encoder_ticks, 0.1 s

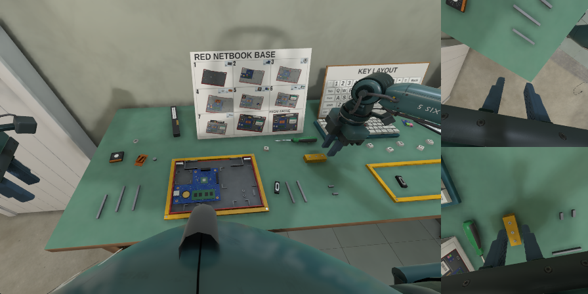R joints 84 70 -93 99 -93 82 -60, 444 -384 887, 0 1 -100, -100 1 0, 25. L joints 99 90 -93 125 -87 95 -37, 324 385 972, 0 1 -100, -95 -32 0, 34. Torso joints 376. Base. Head -5 48. Camera 108 -7 1302, 67 -6 -74, -9 -100 0
3009,2841,989,3171,993,2979,1365,25,3175,3075,989,3471,1061,3131,1632,34,376,0,0,2048,1992,2594

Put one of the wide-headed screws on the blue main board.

3004,2841,988,3171,988,2972,1366,25,3175,3075,989,3471,1061,3131,1632,34,376,0,0,2048,1993,2593
